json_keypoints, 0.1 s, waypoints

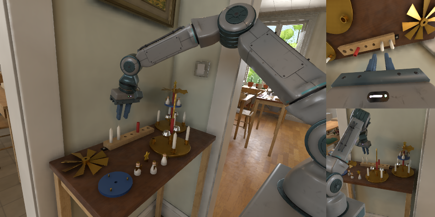R 682 171 136, 27 0 -96, -1 100 0, 23. Base. Camera 103 500 369, 69 -67 -27, -67 -73 9
{"arm": {"points": [650.2, 170.9, 251.5, 682.4, 149.7, 135.9, 682.2, 192.3, 135.8]}, "base": [0.0, 0.0, 0.000]}

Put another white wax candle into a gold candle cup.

{"arm": {"points": [664.5, 178.7, 231.2, 697.5, 157.4, 115.8, 697.6, 200.0, 115.9]}, "base": [0.1, 0.0, 0.000]}
